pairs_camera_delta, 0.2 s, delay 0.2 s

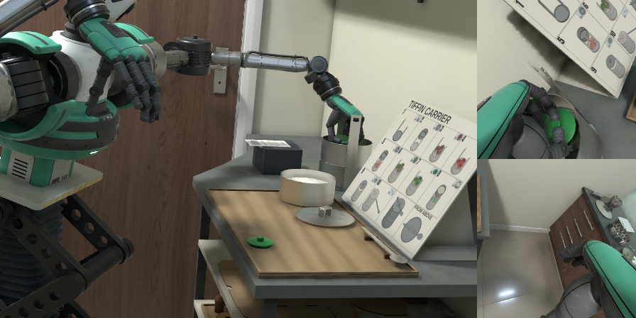R -181 -81 1239, -9 97 24, 88 19 -43, 96, tips 15 -12 123, 21 106 124, 4 106 125, -13 107 122, -28 104 102. L 274 -31 2066, -12 99 11, -91 -15 38, 2, tips 18 -34 106, 20 -57 108, 7 -45 62, -10 -43 56, -22 -42 51. Base. Camera 535, 8 -97 -23

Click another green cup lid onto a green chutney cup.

R: position x=+0 y=+0 z=+0 index index_x=+0 index_y=+0 index_z=+0 ring ring_x=+0 ring_y=+0 ring_z=+0 | L: position x=-2 y=+19 z=+4 rotation rx=-0.3 ry=-0.1 rz=+0.1 grip=-2 thumb thumb_x=+0 thumb_y=-3 thumb_z=-2 index index_x=+1 index_y=+8 index_z=-5 middle middle_x=+0 middle_y=+0 middle_z=+0 ring ring_x=+0 ring_y=+0 ring_z=+0 little little_x=+0 little_y=+0 little_z=+0 | base forward=+0 left=+0 turn_left=+0.0
